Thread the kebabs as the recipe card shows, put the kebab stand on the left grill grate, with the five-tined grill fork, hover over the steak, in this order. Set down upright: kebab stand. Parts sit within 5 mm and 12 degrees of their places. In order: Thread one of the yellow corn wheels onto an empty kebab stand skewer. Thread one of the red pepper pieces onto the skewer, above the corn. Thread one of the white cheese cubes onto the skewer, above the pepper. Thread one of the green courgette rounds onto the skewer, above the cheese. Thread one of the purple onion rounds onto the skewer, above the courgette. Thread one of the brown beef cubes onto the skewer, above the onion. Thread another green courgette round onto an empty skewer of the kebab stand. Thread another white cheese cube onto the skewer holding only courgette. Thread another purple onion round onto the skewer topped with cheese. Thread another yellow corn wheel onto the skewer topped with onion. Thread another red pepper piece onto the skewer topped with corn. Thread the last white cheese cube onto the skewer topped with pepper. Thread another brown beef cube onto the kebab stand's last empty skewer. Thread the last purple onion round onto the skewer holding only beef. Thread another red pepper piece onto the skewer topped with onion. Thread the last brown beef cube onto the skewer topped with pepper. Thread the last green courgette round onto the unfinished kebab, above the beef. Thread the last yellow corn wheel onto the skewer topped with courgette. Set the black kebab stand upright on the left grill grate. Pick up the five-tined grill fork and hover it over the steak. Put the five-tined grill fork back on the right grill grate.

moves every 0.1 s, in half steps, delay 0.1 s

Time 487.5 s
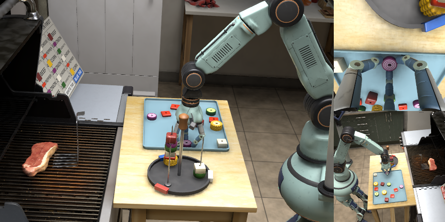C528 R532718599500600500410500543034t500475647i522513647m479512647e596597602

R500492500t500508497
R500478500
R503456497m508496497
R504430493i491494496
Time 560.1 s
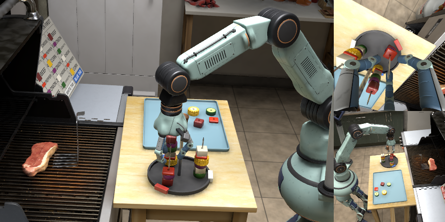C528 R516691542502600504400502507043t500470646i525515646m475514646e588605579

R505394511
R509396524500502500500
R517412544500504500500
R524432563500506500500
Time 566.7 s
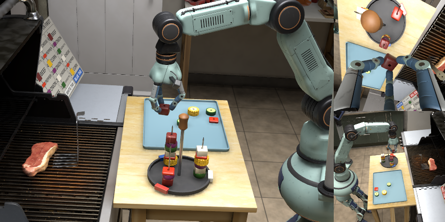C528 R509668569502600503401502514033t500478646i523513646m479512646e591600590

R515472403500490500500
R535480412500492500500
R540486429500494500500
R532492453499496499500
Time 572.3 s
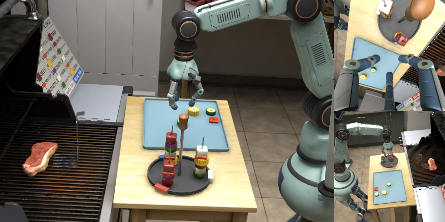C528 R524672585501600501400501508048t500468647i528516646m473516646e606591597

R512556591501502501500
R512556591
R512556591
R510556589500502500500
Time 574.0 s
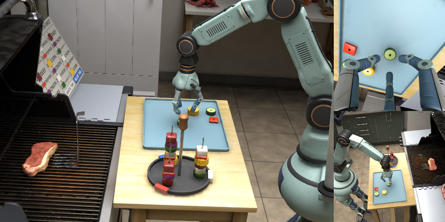C528 R529704636500600500400500510048t500468647i528516646m473516646e600596613

R499544499
R499554499
R500546500
R501532499
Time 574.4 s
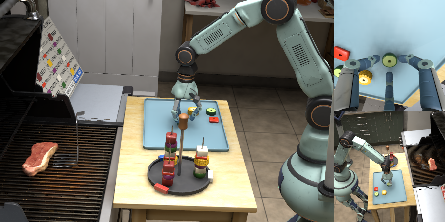C528 R529715636500600500400500510048t500468647i528516646m473516646e595599615

R501514499
hold
hold
Rt500505500i497498500m504497500
hold
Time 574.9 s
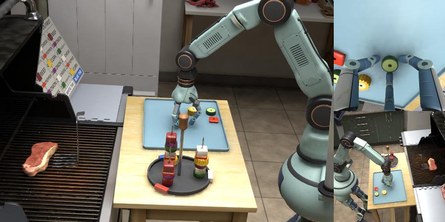C528 R529717636500600500400500510048t500468647i528516646m473516646e594600615

Rt500505500
Rt500505500i497498500m504498500
Rt500505500i497498500m504498500
Rt500505500m504498500
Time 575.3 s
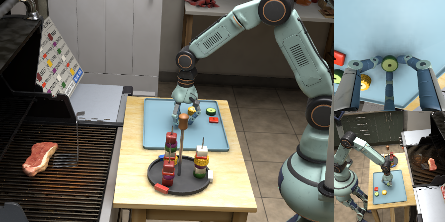C528 R529717636500600500400500510038t500474647i524514646m477513646e594600615

Rt500501500i499499500m501499500
Rt500504498i495497498m505497498
Rt500507496i491494496m509494495
hold
R500498500t500508497i490495497m510494496
R500484500m509495497
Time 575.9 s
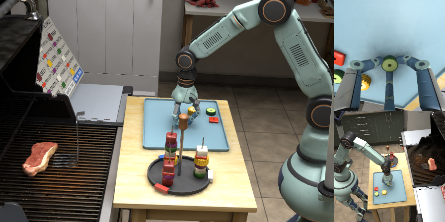C528 R529717636500600500400500510034t500476646i523513646m479513646e594600615

R499466499
R497440494m509494497
R493418484
R486416459
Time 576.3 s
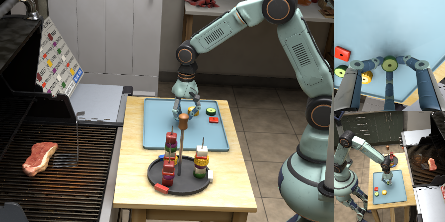C528 R529710635500600500400500510033t500477646i522514646m479513646e597598614

R476428434
R468438417501500499500
R466444411
R466448409500498500500
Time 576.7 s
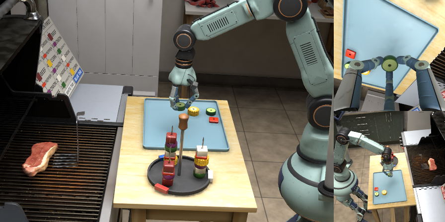C528 R524693622500600501401500510033t500477646i522514646m479512646e602594608

R467450410499498499500
R466448409t500507498i492494496
R466448409500500500500
R467450410500498500500
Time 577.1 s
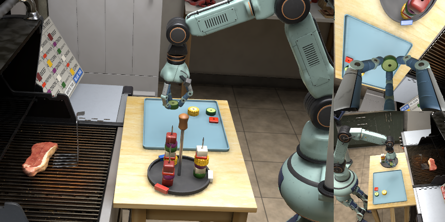C528 R517681602501600501400501509033t500477646i522514646m479512646e600594602

R467450410
R467448410
R467450410501498499500
R471454406
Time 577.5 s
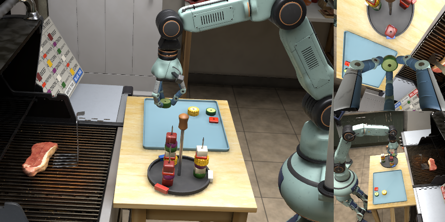C528 R510669582501600502400501509033t500476647i523513646m479512646e595597595

R480462400
R497480398
R516498397500498500500
R534516408
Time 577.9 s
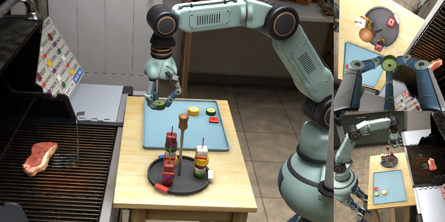C528 R507661560502600503400501508033t500476647i523513646m479512646e588603586

R543528423
R540526446499500499500
R526518467
R512510486
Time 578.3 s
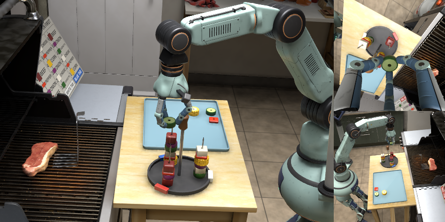C528 R515666543502600504400501507033t500476647i523513646m479512646e591602580

hold
hold
hold
hold
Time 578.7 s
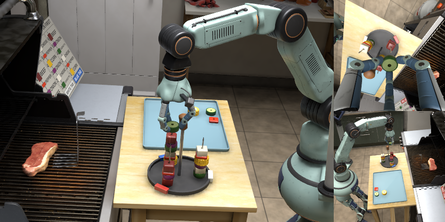C528 R517667541502600503400502507033t500476647i523513646m479512646e592601580

R499510499
R499526499
R499544499
R499554501
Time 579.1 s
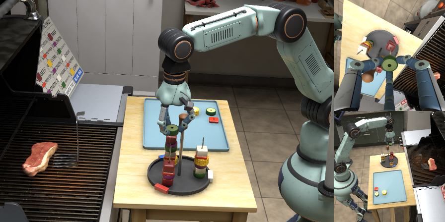C528 R516671541502600503400502507033t500476647i523513646m479512646e591602580

R499550501
R500540500
R500536500
R500540500
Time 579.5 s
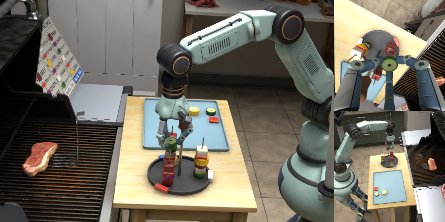C528 R516682541502600503400502507033t500476647i523513646m479512646e590603579

R500550500
R503558500
R500548500
R500532500
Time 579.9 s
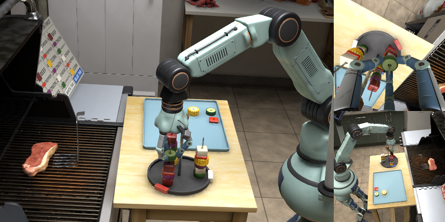C528 R516693541502600503400502507033t500476647i523513646m479512646e588604579

hold
R500504500
hold
hold
Rt500506498i494497498m507495497
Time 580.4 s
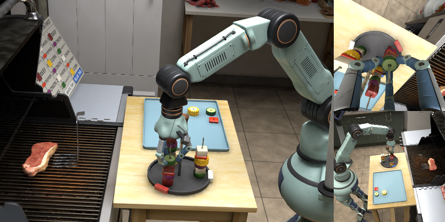C528 R516696541502600503400502507034t500476647i523513646m479512646e587605578

Rt500502499i498499499m502498499
R500498500t500499500i501500500m499501500
Rt500497500i503501500m497502500
Rt500495500i504502500m496503500
Rt500493500i506503500m495503500
Rt500495500i503502501m496502500
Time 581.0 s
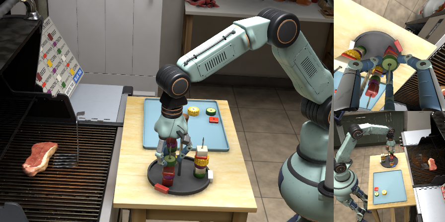C528 R516696541502600503400502507041t500472647i526514646m476514647e587605578

Ri500501501m498501500
hold
Ri499500500
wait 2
R500486500t500497500i503501500m497502500
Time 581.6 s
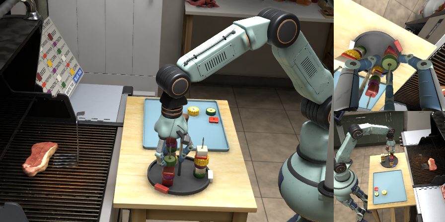C528 R516696541502600503400502507047t500468647i527516647m473516647e587605578

R500466500
R500438500
R501416501
R503402506
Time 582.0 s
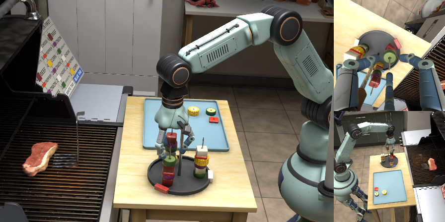C528 R516686541502600503400502507053t500465647i530517647m470518647e589604579

R505398514
R512402533
R520416550
R528442573
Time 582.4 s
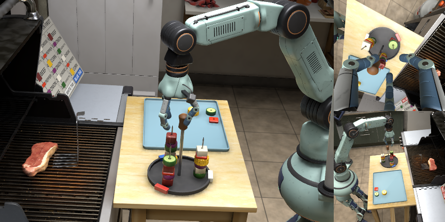C528 R518664546502600503400502507053t500465647i530517647m470518647e594599582

R531472591
R530500598500500500500
R527522601500502500500
R523536600
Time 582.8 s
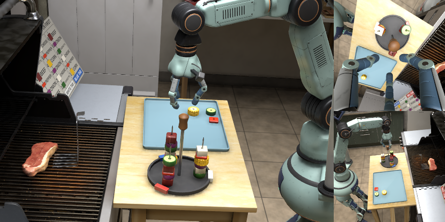C528 R524660566502600502400501507053t500465647i530517647m470518647e604593592

R520542597
R519544595500500500500
R519544595
R519548598501502501500
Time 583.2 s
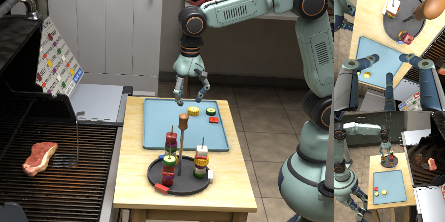C528 R529669588502600501400501508053t500465647i530517647m470518647e611590599

R517548597501502501500
R517546594
R517546594
R519548595500502500500
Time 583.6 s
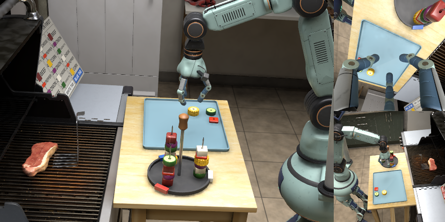C528 R532680609501600501400501509054t500465647i530517647m470518647e613589603

R519548595
R517546597
R516546595501500501500
R517548594
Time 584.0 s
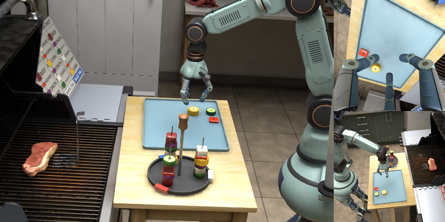C528 R536690631501600500400501509054t500465647i530517647m470518647e611590608

R517546594
R516544590501502501500
R513540581
R511532561
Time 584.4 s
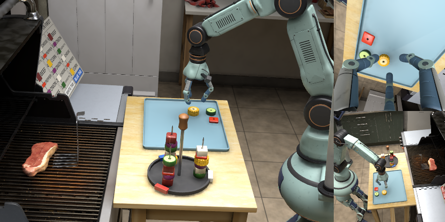C528 R539700651500600500401500510054t500465647i530517647m470518647e606593615

R507520540
R502508517500500500500
hold
hold
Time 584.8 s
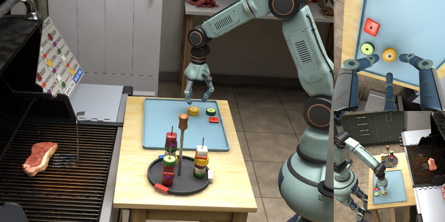C528 R540704658500600500401500510054t500465647i530517647m470518647e603596620

hold
hold
R500512500
R500526500
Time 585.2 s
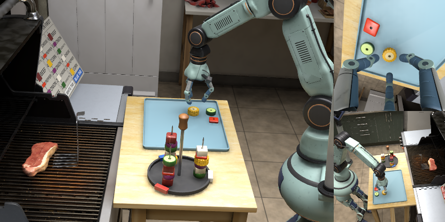C528 R540704658500600500401500510054t500465647i530517647m470518647e603596620

R500538500
R500546500
R500542500
R500528500
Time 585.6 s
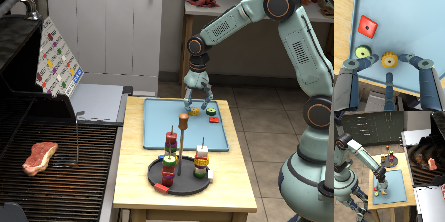C528 R540713658500600500401500510054t500465647i530517647m470518647e600598622

R500514500
R500504500
hold
hold
Rt500505500i495498500m504497500
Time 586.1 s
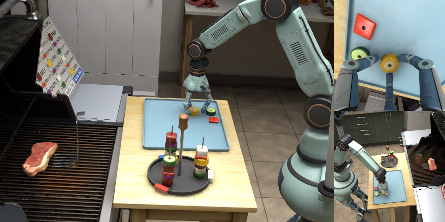C528 R540716658500600500401500510054t500465647i530517647m470518647e598599623

hold
Rt500505500i495497500m504497500
Rt500505500i495497500m504497500
Rt500505500i495497500m504498500
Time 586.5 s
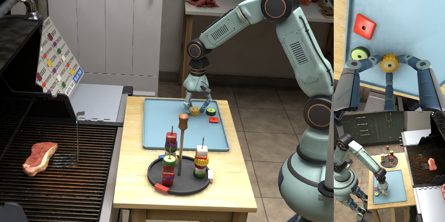C528 R540716658500600500401500510044t500470647i526515647m474515647e598599623

Rt500505500i495497500m505498500
Rt500502499i497498499m503499499
Rt500505498i493496497m507496497
R500498500t500508497i489494495m510494496
R500486500t500508497m510494496
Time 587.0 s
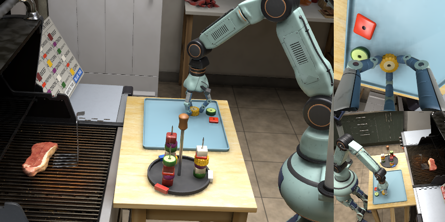C528 R540716658500600500401500510039t500473647i523514647m476514647e598599623

R500468500
R499442496i491494496
R496424484
R488422459
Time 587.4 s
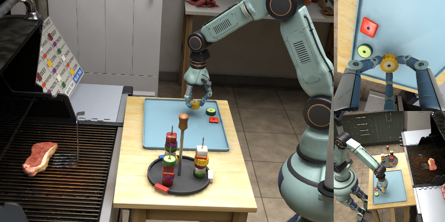C528 R540706657500600500401500510038t500473647i523514647m476514646e602597621

R482432434501500499500
R478444416
R477454409
R476458407499498499500
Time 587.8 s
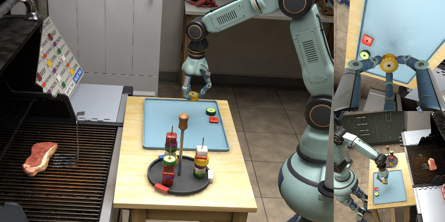C528 R536692642500600501401500510038t500473647i523513647m476514646e608592613

R476460407
R474458406500498500500
R476458407
R476458407
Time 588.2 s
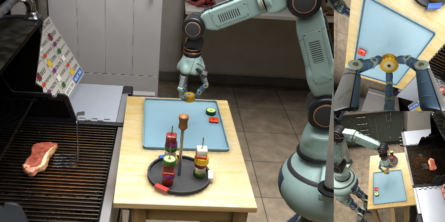C528 R531683621501600502400500509038t500473647i523513647m476514646e611590606

R476458405499498499500
R474458406
R473458404
R474460406
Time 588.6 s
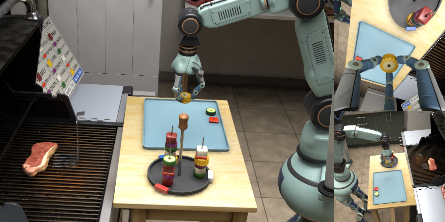C528 R526673600501600502400501508038t500473647i523513647m476514646e610590602

R476460407500498500500
R477458406
R477458406
R476458405499500499500
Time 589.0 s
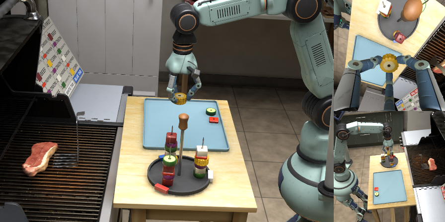C528 R521663579501600503400501507038t500473647i523513647m476514646e606592597

R476464405
R477476400500498500500
R483490400
R491512406500498500500
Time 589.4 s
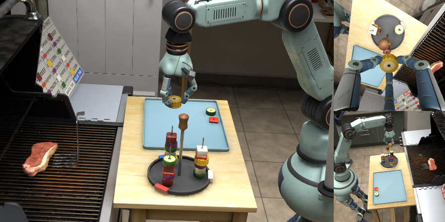C528 R517657558502600504400502506038t500473647i523513647m476514646e597596589

R497530418
R500532442499500499500
R502524468
R502512487
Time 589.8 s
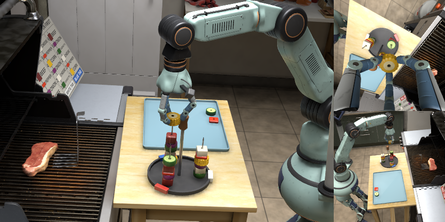C528 R516662542503600504400502506038t500473647i523513647m476514646e592601580

hold
Ri492493496m509494496
hold
hold
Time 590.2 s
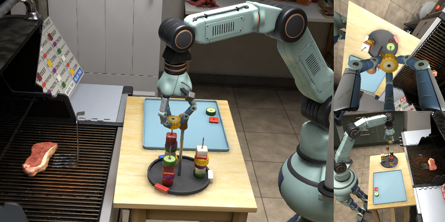C528 R516663541502600503400502506038t500473647i523513646m476513646e592601580

R499516501
R497534500
R497556500
R497568500
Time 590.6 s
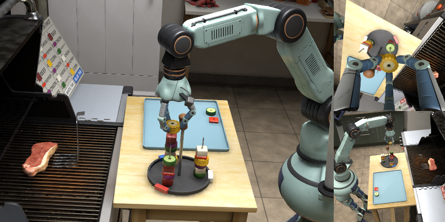C528 R516668541502600503400502506038t500473647i523513646m476513646e591602580

R500562500
R500548500
R500546500
R500550500
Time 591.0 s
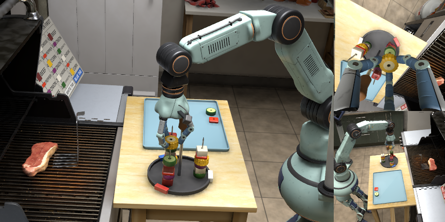C528 R516681541502600504400502506038t500473647i523513646m476513646e590603579

R500546500
R500538500
R500520500
hold
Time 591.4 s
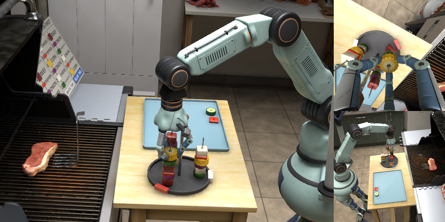C528 R516690541503600504400502506038t500473647i523513646m476513646e588604579

Ri491495497m507494497
hold
Rt500506498i493496498m506495498
Rt500502499i498498499m502499499
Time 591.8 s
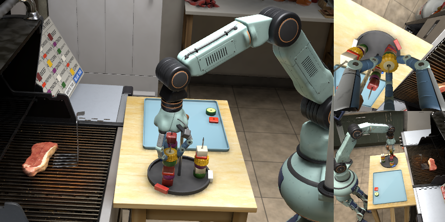C528 R516691541502600503400502506038t500473647i523513646m476513646e588604579

Rt500499500i501500500m500501500
Rt500497500i503501500m498502500
Rt500495500i505502500m496503500
Rt500494500i506503500m495503500
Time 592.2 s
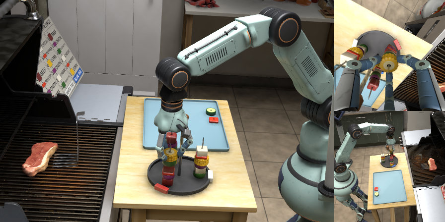C528 R516691541502600503400502506043t500470647i525514647m474514646e588604579

Rt500496500i504503500m497502500
hold
hold
hold
R500484500t500501500i499500500
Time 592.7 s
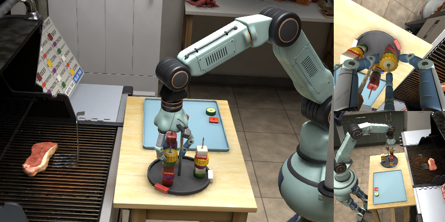C528 R516691541502600503400502506052t500466647i530517647m471517646e588604579

R500464500
R501436501
R504414502500504503500t500501500
R508406503497512508500
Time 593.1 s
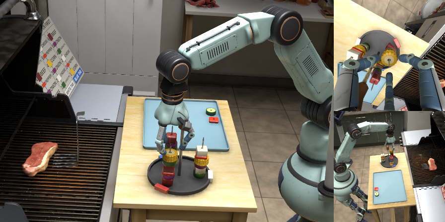C528 R516683541502600503400502506051t500466647i529517647m471517646e590603579

R513410507494518514500
R518430510491524517500
R521448513488528519500
R521466519485528519500
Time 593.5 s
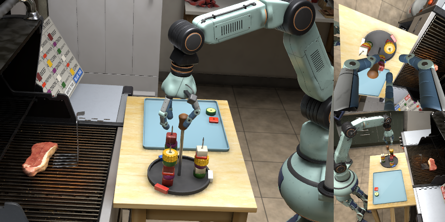C528 R518664543493600499402493519051t500467647i529517647m471517646e599596584

R521476525485528519500
R519484529484530518500
R519488532483530516500
R519492532483526516500
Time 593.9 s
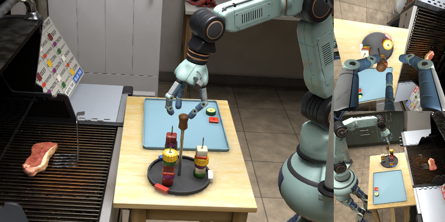C528 R522658547477597491411483542051t500467647i529517647m471517646e613589592

R516496532484524515500
R513500526487518512500
R508500517491510508500
R503500509497506503500
